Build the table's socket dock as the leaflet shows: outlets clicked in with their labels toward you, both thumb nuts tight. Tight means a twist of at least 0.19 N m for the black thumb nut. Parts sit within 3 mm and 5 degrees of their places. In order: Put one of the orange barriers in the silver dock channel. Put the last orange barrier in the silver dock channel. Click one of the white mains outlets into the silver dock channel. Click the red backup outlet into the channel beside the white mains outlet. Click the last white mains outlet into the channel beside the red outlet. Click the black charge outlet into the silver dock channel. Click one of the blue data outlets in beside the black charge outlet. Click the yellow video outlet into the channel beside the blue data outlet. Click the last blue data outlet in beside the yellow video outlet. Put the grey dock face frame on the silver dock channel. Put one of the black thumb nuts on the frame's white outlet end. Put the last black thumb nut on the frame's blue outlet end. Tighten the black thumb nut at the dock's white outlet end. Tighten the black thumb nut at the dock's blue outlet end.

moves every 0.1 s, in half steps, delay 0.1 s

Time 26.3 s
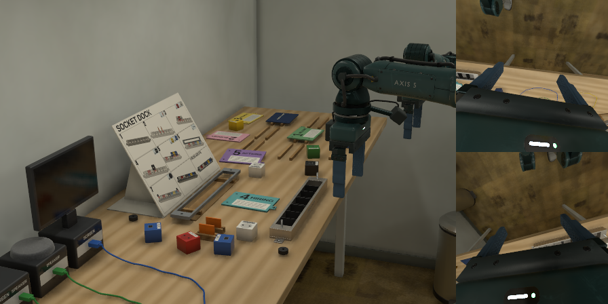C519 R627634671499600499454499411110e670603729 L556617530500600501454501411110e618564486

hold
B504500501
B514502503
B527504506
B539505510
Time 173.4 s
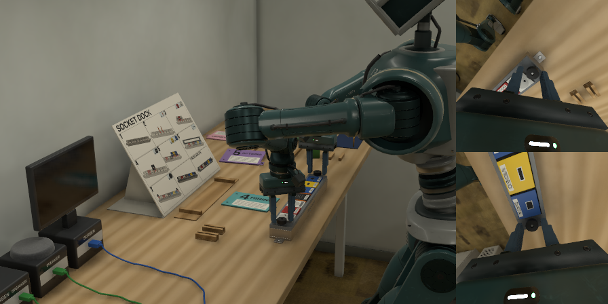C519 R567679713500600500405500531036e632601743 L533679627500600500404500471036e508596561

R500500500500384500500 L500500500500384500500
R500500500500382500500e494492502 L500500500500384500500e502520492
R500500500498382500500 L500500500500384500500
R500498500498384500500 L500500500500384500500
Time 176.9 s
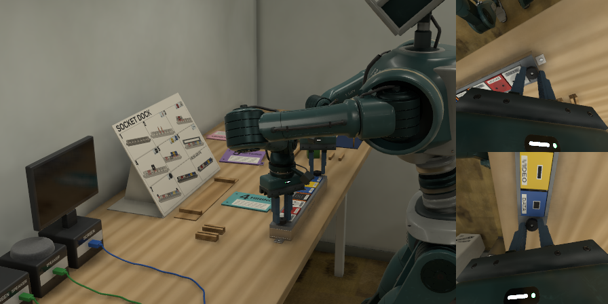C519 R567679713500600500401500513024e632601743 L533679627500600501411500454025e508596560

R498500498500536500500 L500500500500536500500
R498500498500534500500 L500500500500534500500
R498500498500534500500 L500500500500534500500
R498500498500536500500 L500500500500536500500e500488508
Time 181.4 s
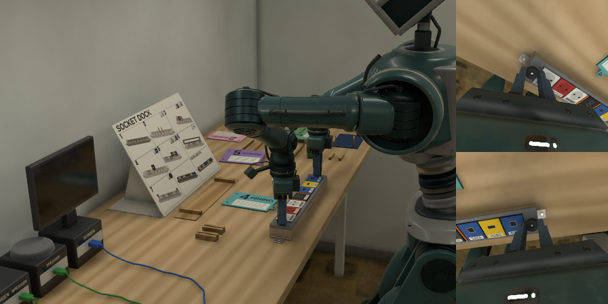C519 R567679713500600499533501594023e633603743 L533679626500600500507500600025e508588565

R500500500500518500500 L500500500500534500500
R500500500500518500500 L500500500500532500500
R500500500500512500500 L500500500500520500500
hold
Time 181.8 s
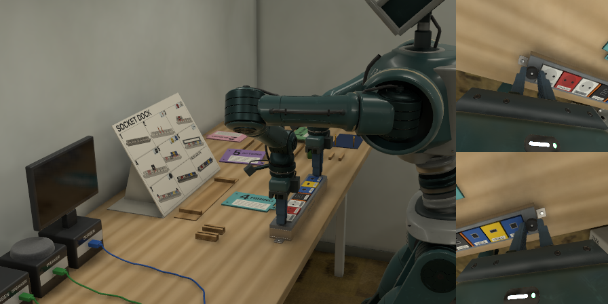C519 R567679713500600499544501590023e633603743 L533679626500600500530500595024e508587565

hold
R500500500500506500500 L500500500500516500500
R500500500500508500500 L500500500500530500500
R500500500500508500500 L500500500500534500500
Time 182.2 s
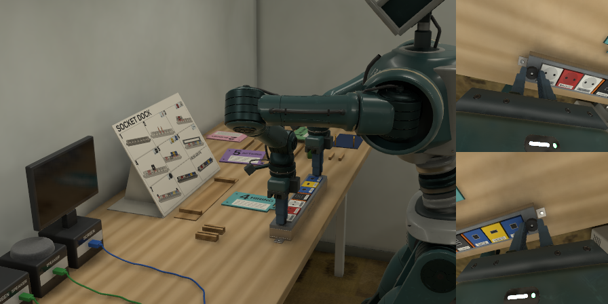C519 R567679713500600499546501589023e633603743 L533679626500600500538500592024e508587565

R500500500500510500500 L500500500500534500500
R500500500500510500500 L500500500500534500500e502492508
R500500500500508500500 L500500500500532500500
L500500500500522500500
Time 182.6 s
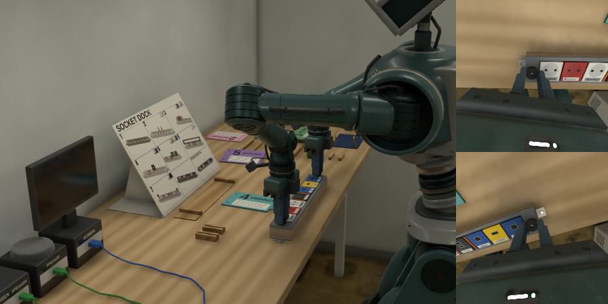C519 R567679713500600499550501587023e633603743 L533679626500600500559500581023e508586566

hold
hold
R500500500500502500514 L500500500500502500514
hold
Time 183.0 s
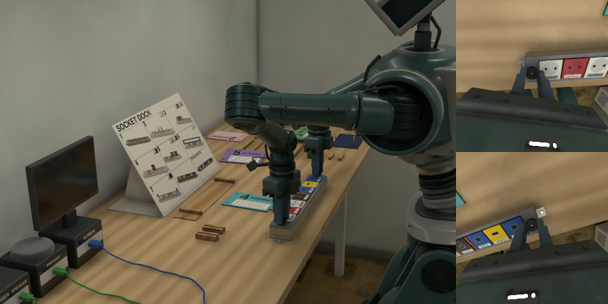C519 R567679713500600499551501586025e633603743 L533679626500600500564500577024e509585566

hold
hold
R500496500 L500498500
R500480500 L500480500
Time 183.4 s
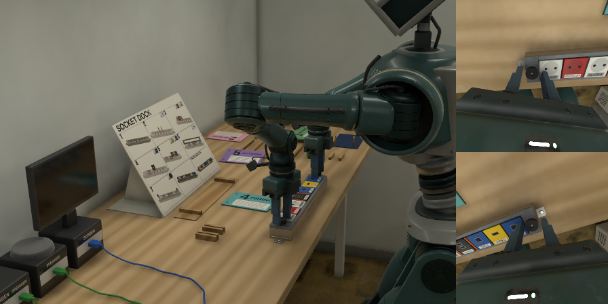C519 R567679713500600499551501586037e633603743 L533679626500600500564500577037e509585566

R502460502 L500458498
R505438512 L497438488
R509424522 L493422478
R511418531502500498500 L487416469e510444446
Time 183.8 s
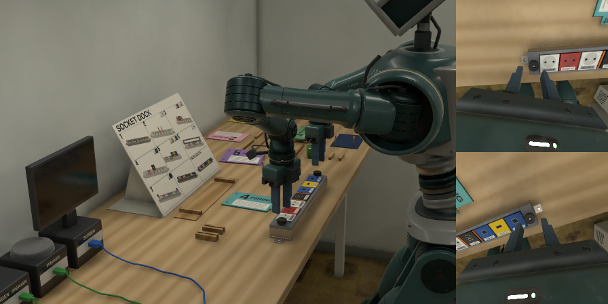C519 R568668715500600499551501586037e636600743 L533669625500600500564500577037e509580563

R512422535 L488420465e515448445
R511436531 L489438469e514462455
R507456522 L493456478
R503478512 L494476490
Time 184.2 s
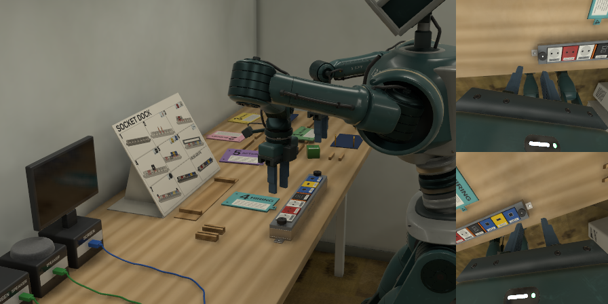C519 R570652721500600500551500586037e642595743 L530653618500600500564500577037e511570551

hold
hold
hold
R500500500
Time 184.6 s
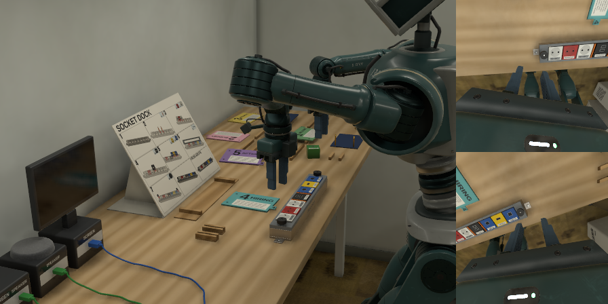C519 R571651722500600500551500586037e643594743 L529651617500600500564500577037e512568549

hold
hold
hold
hold
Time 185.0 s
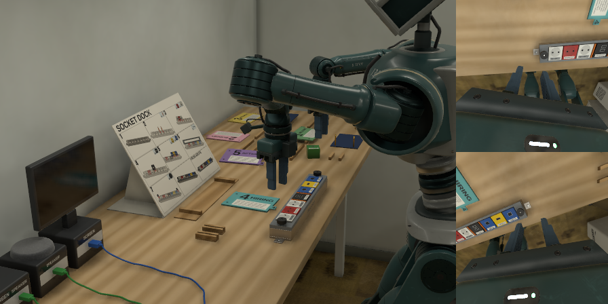C519 R571651722501600500551500586037e643594743 L529651617500600500564500577037e512568549

hold
hold
hold
hold
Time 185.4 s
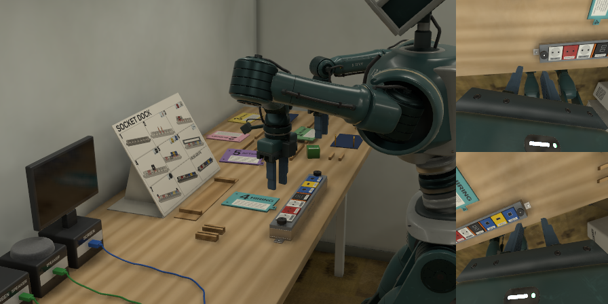C519 R571651722501600500551500586037e643594743 L529651617500600500564500577037e512568549

done
